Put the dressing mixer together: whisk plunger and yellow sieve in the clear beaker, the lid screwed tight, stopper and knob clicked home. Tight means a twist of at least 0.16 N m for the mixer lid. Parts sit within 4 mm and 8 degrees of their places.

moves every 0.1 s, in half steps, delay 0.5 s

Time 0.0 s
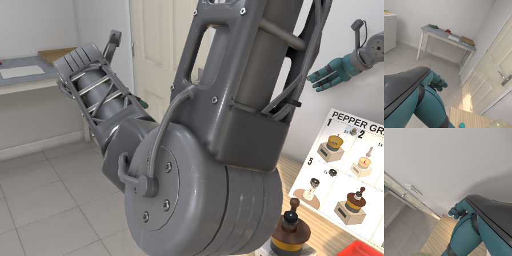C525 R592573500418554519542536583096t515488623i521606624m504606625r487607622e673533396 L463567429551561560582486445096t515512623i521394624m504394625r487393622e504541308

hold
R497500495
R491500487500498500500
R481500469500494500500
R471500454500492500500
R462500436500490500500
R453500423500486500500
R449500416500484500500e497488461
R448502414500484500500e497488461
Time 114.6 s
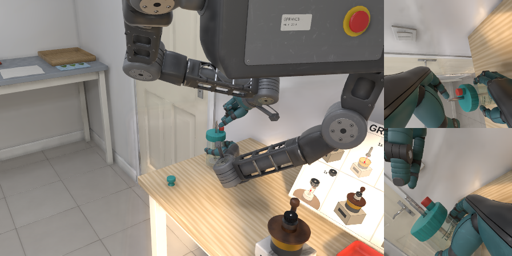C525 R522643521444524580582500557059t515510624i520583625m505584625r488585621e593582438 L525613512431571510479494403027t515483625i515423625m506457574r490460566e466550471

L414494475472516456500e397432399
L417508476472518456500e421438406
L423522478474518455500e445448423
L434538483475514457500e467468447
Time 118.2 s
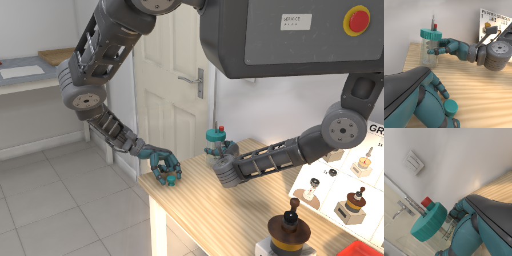C525 R522643521445524580582500557059t515510624i521583625m504584625r488585622e593582438 L483654487542571443419500441027t515483625i515423625m506457574r490460566e437559440

Lt500495500i500505500
Lt500495500i500505500
Lt500495500i500506500
Lt499500500i500503500
Lt500496499i501505499
Lt500491497i501509497m500500497r500500497
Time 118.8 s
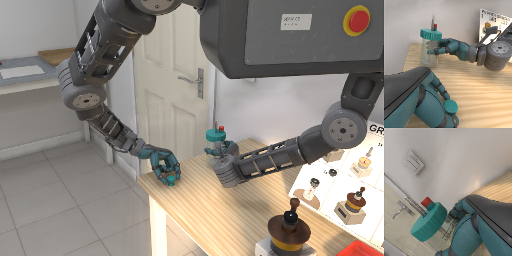C525 R522643521445524580582500557059t515510624i521583625m504584625r488585622e593582438 L483654487541571443419500441019t515476625i515428626m506457574r490460566e437559440

hold
Lt501490498i501509498m500500497r500500497
Lt501490498m500500497r500500497
Lm500500497
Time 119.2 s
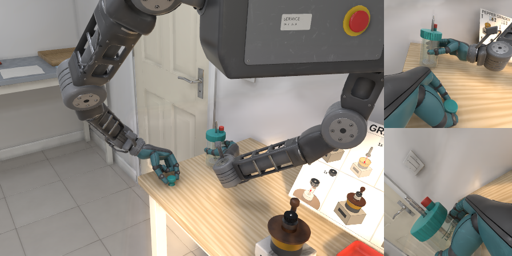C525 R522643521445524580582500557059t515510624i521583625m504584625r488585622e593582438 L483654487542571443419500441014t515474625i515432626m506457574r490460566e437559440

Lm500500497r500500497
hold
L500498500m500500497r500499497
L500494500
L501488502m500500497r500499498
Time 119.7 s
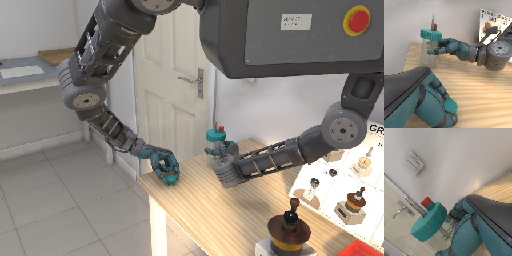C525 R522643521445524580582500557059t515510624i521583625m504584625r488585622e593582438 L483654487541571443419500441013t515472624i516433625m507457570r490460562e437559440

L505478504e482484500
L511466512500498500500m500499498r500499499
L520452521500496500500
L530442532500494500500
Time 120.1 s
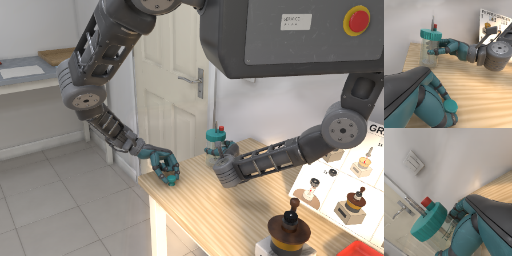C525 R522643521445524580582500557059t515510624i521583625m504584625r488585622e593582438 L483654487542571443419500441013t515472624i516433625m507456566r490459558e437559440

L540434542500492500500
Rt500518498i499490499m501494499r501498500 L546428548499490498500
L549426551499488498500
L550426553500488500500e488474520
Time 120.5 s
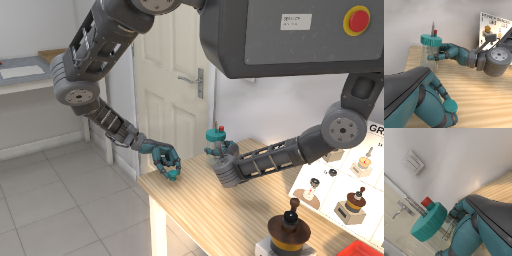C525 R522643521445524580582500557059t515510624i521583625m504584625r488585622e593581438 L485648489542571443420500441013t515472624i516433625m507456564r490458557e434556440

L550426553500488500500e491472525
L551426554500488500500
L552428552499488498500
L554432551501490497500
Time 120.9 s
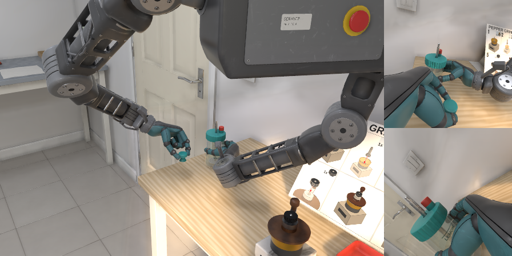C525 R522643521445524580582500557059t515510624i521583625m504584625r488585622e593582438 L493634498545571446423500436013t515472624i516433625m507455563r490458556e430552440

L553440549502490499500
L553454544500490500500
L548470536500490500500e517490532
L538488525500492500500
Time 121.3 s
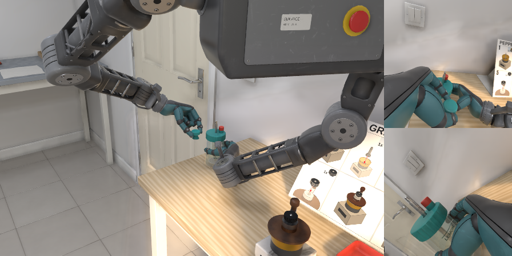C525 R522643521445524580582500557059t515510624i521583625m504584625r488585622e593582438 L503621508549571449428499430013t515472624i516433625m507455563r490458556e428547445

L529502516
L518510509500498500500
L508510503
L500508500500498500500
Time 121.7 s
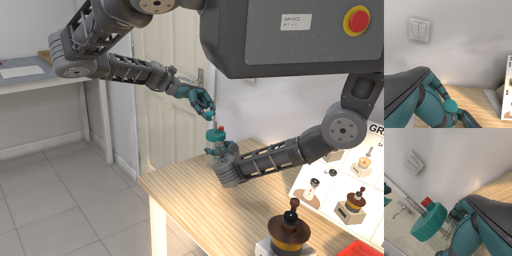C525 R522643521445524580582500557059t515510624i521583625m504584625r488585622e593582438 L515608519553570453434500425013t515472624i516433625m507455563r490458556e430544451

hold
L500500500
hold
hold
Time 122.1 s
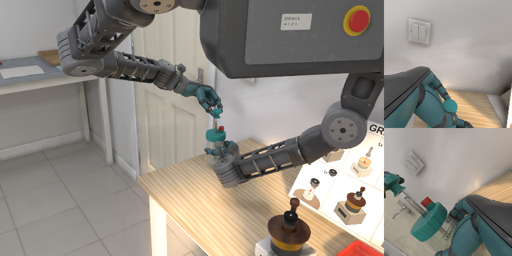C525 R522643521445524580582500557059t515510624i521583625m504584625r488585622e592581438 L521608522555571455437500423013t515472624i516433625m507455563r490458556e433544455

L500504500503500501500
L499506498
L499510498
L497512499501500502500t502491498r500499499
L500514500
L500514500
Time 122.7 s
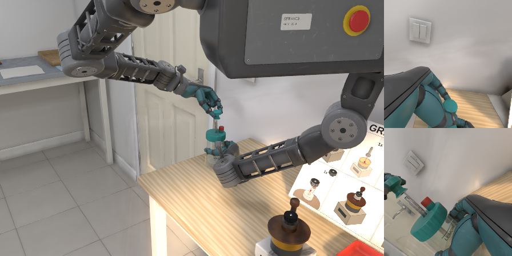C525 R522643521445524580582500557059t515510624i521583625m504584625r488585622e593581438 L521609522555571456437500422013t515472624i516433625m507455563r490458556e434545455

Rt501519498r499498500 L500512500
L498508501
hold
hold
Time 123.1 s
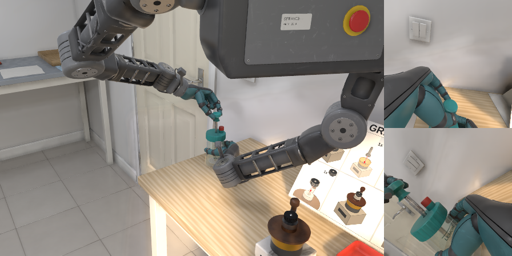C525 R522643521445524580582500557059t515510624i521583625m504584625r488585622e593581438 L520611522554572456437500422013t516472624i516433625m507455563r490457556e434545454

hold
L500500500500502500500t500495499i500504499
Lt499500500i500501500
L501500502500504500500t500502500i500498500
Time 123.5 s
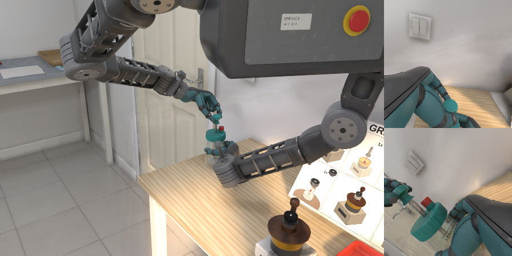C525 R522643521445524580582500557059t515510624i521583625m504584625r487585622e593581438 L520614522554572456437500422013t516473624i516433625m507455563r490457555e435547454

Lt500504500i500496500
L500494500t500510500i500490500m500501503r500501503
L499488498i500492500m500500506r500502506
L496478497500498500500t499506500i500496500m500501507r500503507
L493474495500496500500m500500506r500502506
L484478486m500500505r500501504
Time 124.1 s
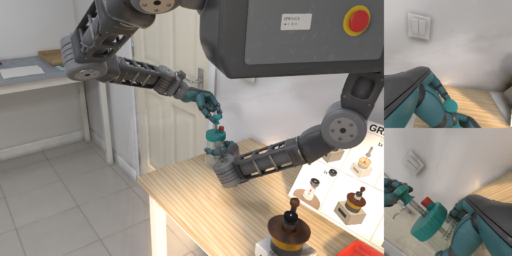C525 R522643521445524580582500557059t515510624i521583625m504584625r487585622e592581438 L520614522554572456436500423015t516474625i515432626m507455563r490457555e435547455

L474488477r500500503
L471496475e473488478
L475498479
L487498489
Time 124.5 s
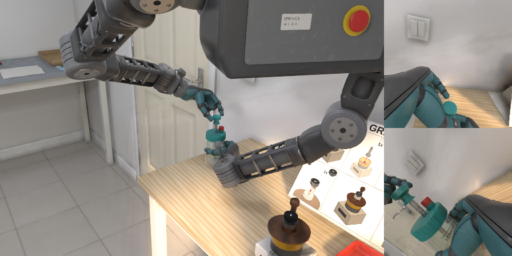C525 R522643521444524580582500557059t515510624i521583625m504584625r487585622e593581438 L520611522553572455436500423028t516483625i515423626m507456569r490459561e434546455

hold
L500500500
hold
hold
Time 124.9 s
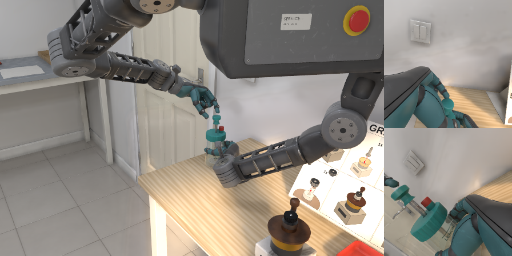C525 R522643521444524580582500557059t515510624i521583625m504584625r487585622e593582438 L516608518554572456437500423029t515484625i515423626m507456574r490460566e429543451

L499506498
L499510498
L499514498
L499514498
L497516495
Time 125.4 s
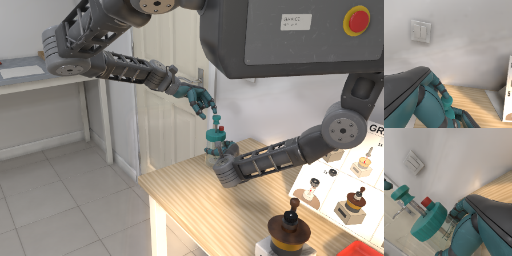C525 R522643521445524580582500557059t515510624i521583625m504584625r487585622e593582438 L514608517554572456437500423029t515484625i515423626m507456574r490460566e427542449

L497522490
L498526488i498499500
L498528488
Li497497500
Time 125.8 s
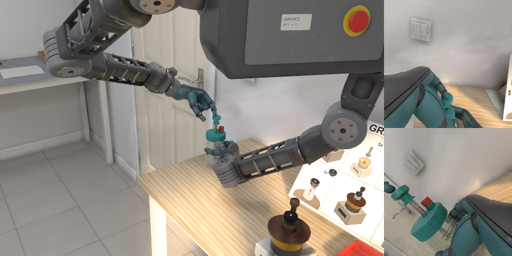C525 R522643521445524580582500557059t515510624i521583625m504584625r487585622e593582438 L514610516554572456437501423029t515484625i515423626m507456574r490460566e428543449

hold
L500516491
L501508493i496497501
L503500496i496497501
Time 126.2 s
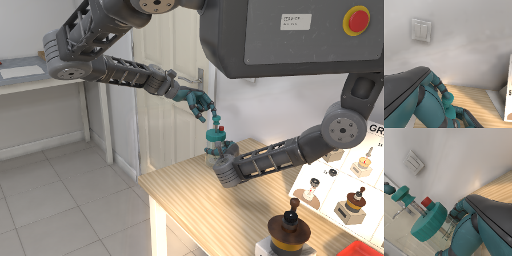C525 R522643521445524580582500557059t515510624i521583625m504584625r487585622e593582438 L514611516555571457437503422028t515484625i517425625m507456574r490460566e428544448

L502494499i495497501
L501490502i495498500
L498488501
L500490500i499500499
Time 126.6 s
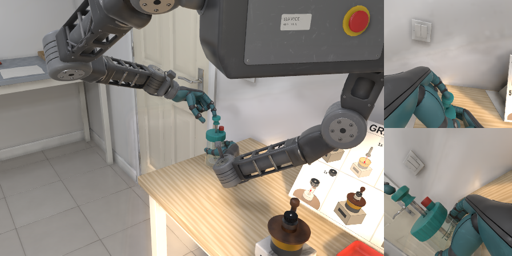C525 R522643521445524580582500557059t515510624i521583625m504584625r487585622e593582438 L513611516556571457437503422028t515484625i517424625m507456574r490460566e428545448

Rr501498499 Li501502500
Rm499495500 Li502502500
hold
Rt501514499i500493500m500496500r500498500 L498498501t500505500i501495500
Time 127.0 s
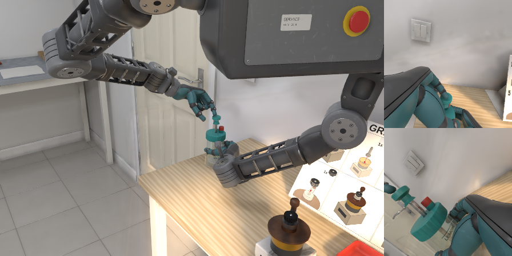C525 R522643521445524580582500557059t515510624i521583625m504584625r487585622e593582438 L514609516554572456437501423030t515484625i513421626m507456574r490460566e428544448

Rt500505500i500497500m501498500r500499500 L497492504t500517500i500483500
Rt500499500i500501500m501501500r500501500 L493484508t500526499i500476499
R500500500500502500500t500497500i500503500m500503500r500503500e499500512 L486468512t500523498i500480498e489480506
R499500498500504500500t500495500i500505500m500505500r500505500e499498514 L479454516i500488498
R498500501500504500500t500484500i500516500m500516500r500513500e496498514 L476442519t500504499
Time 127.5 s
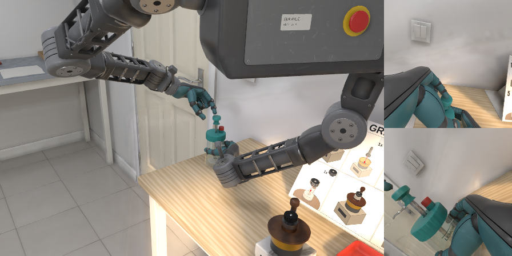C525 R522643521444524580582500557059t515510624i521583625m504584626r488585621e593582438 L514608516554572456437500423029t515484625i515423626m507456574r490460566e427543449

R499502498500504500500t500480499i500520499m500519500r500515500e494498510 L478436518
R500500500500504500500t500486498e494498510 L478432518
R500498500500504500500m500506499r500508500e497500508 L480434517
R503498494e509502504 L484450513
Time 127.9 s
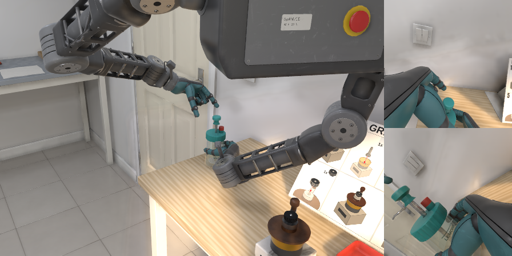C525 R522642521445524580583500556064t515507624i521585625m504587626r488587622e593582439 L512603518554572456437500423068t515510624i515397625m507456574r490460566e426541449

R510496485500500500500e524504499 L490466507
R518494475500496500500e543506495 L495484503
R525492466500492500500e555506489
R532488458e562504476
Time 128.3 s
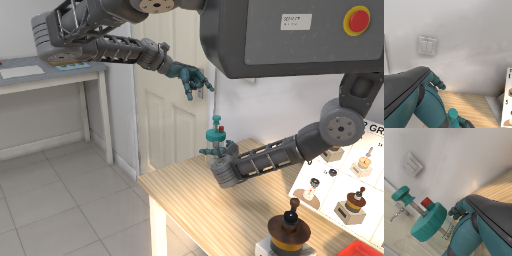C525 R522642521448524582584500554096t515488623i521606624m504606626r488603622e592581441 L507590522554572456437500422071t515512623i515396624m507456574r490460566e423535450

R537484451500496500500e560502468
R538484444e561502466
R540484443e556498466
R540484443e552496466
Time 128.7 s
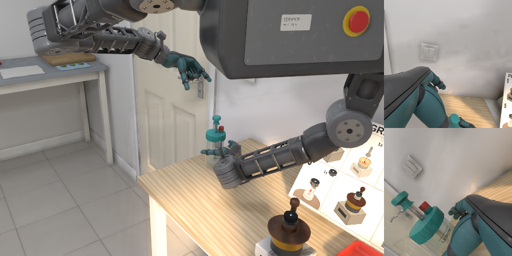C525 R524641518447524581583500555096t515487623i521606624m504606625r488607622e596582441 L505584524554572456437500422071t515512623i515396624m507456574r490460566e421531450

R535484447
R527488461
R518492475e519496476
R508496489e508498485
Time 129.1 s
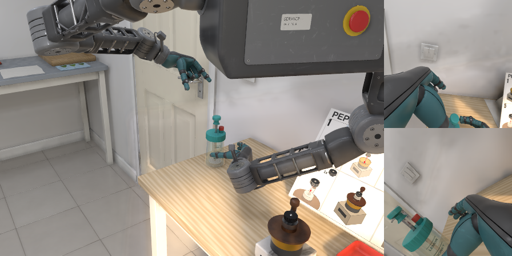C525 R532638507445525579582500557096t515487623i521606624m504606625r488607622e609583436 L505584524554572456437500422071t515512623i515396624m507456574r490460566e421531450

Re503498492
hold
R500500500
hold
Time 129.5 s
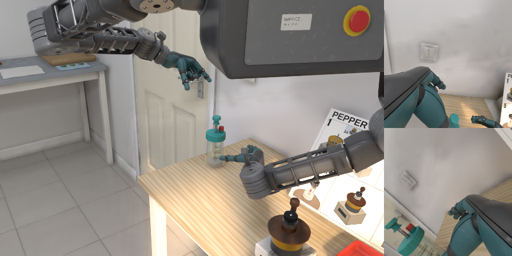C525 R539635497445525579582500557096t515487623i521606624m504606625r488607622e618582429 L505584524554572456437500422071t515512623i515396624m507456574r490460566e421531450

hold
hold
hold
hold
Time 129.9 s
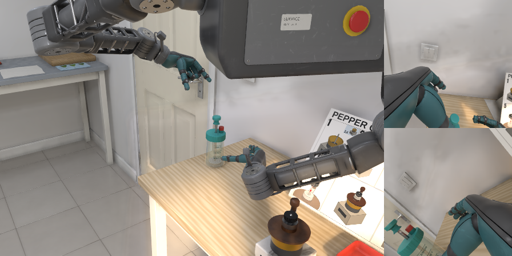C525 R539635497445524580582500557096t515487623i521606624m504606625r488607622e619581427 L505584524554572456437500422071t515512623i515396624m507456574r490460566e421531450

hold
hold
hold
hold
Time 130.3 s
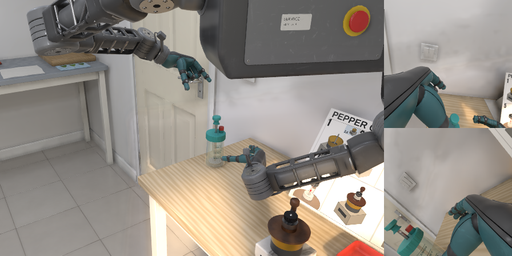C525 R539635496445524580582500557096t515487623i521606624m504606625r488607622e619581427 L505584524554572456437500422071t515512623i515396624m507456574r490460566e421531450

hold
hold
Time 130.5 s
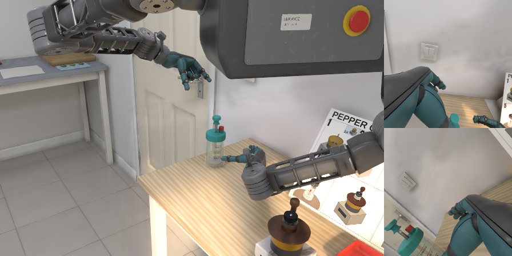C525 R539635496445524580582500557096t515487623i521606624m504606625r488607622e619581427 L505584524554572456437500423071t515512623i515396624m507456574r490460566e421531450

hold
hold
hold
hold
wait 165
done
